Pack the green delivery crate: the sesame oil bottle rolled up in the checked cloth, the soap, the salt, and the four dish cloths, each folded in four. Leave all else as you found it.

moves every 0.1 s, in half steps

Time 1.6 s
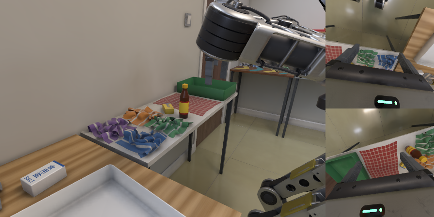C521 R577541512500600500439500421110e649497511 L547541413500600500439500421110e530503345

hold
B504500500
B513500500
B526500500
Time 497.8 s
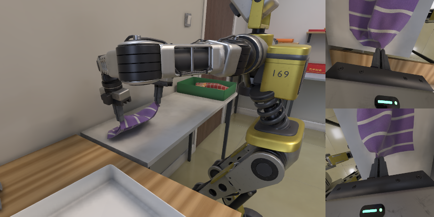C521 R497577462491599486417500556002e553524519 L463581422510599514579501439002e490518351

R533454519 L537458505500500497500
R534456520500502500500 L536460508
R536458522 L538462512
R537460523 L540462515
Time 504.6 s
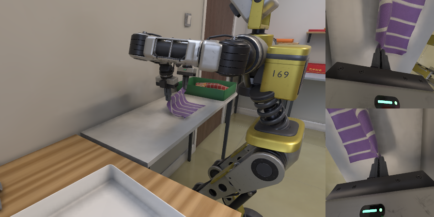C521 R535586552490598486418500558002e614531556 L509589503510599514582500442002e484515428

R470530524 L472524522
R470530524 L470524524
R467530524 L470522524
R467530524 L472522522
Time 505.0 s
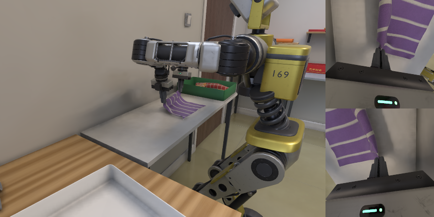C521 R529592557490598486418500558002e606534555 L504593508510599514582500443002e486520432

R469530525 L469522522
R472526522 L473520521
R479520516 L479516516
R487512509 L488510511
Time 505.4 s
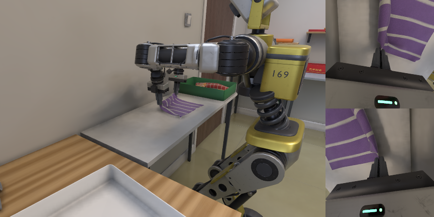C521 R523598562490598485418500558002e599536553 L498598512510599514582500443002e488524435

R494506505
hold
hold
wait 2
R507492496500500497500 L503496497499500499500
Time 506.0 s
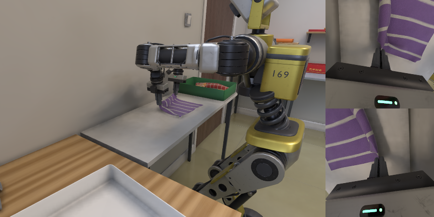C521 R523598562490598486418500558002e598536553 L498598513509599514582501443002e488524435

R513484491500500494500 L507490493495502497500
R521474484498500491500 L513486488492502494500
R528472480496500490500 L519486486491502492500
R533476476497500487500 L519488486491502492500
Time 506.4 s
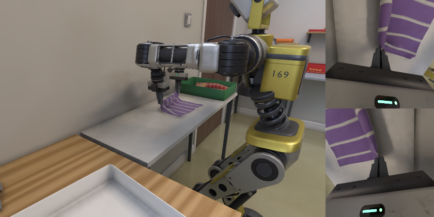C521 R527594559495599485418505558002e600534554 L500595510513599509581495442002e488523436

R534484475497498487500 L522490486489504491500
R537492475495498488500 L521494484491502490500
R538496474492498488500 L522496483492502488500
R540498470491498490500 L522496483494502490500
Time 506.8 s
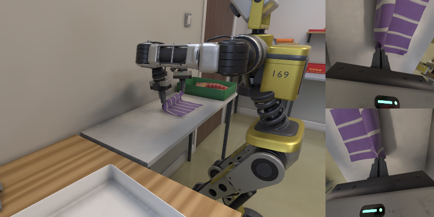C521 R534591554503598482419513557002e604533555 L504594508519598503580487441002e488523436

R540498470491498490500e522494504 L524498484494502490500
R540498473492498491500 L522498486494502490500
R537498472495498491500 L519498486492502491500
R539502471495500491500 L519500486493500493500
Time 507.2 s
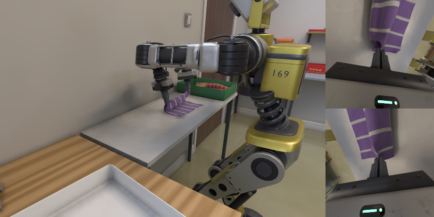C521 R543591547511597476419522554002e609533556 L509593504527596497577477441002e488524435

R540504470493500493500 L522502486496500493500
R541508471495498494500 L521506484496502493500
R540512473495498494500 L519508486495502494500
R533516476 L516510488496500496500
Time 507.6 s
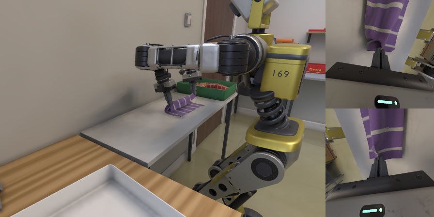C521 R552593541515595473420528553002e615533556 L514594501532595494575471441002e488525434

R524518484497500497500 L513510491497500497500
R512520492500500500500 L504514496500500500500
R503522500503500503500 L499518501504500504500
R500524503506502510500 L493524507508498512500
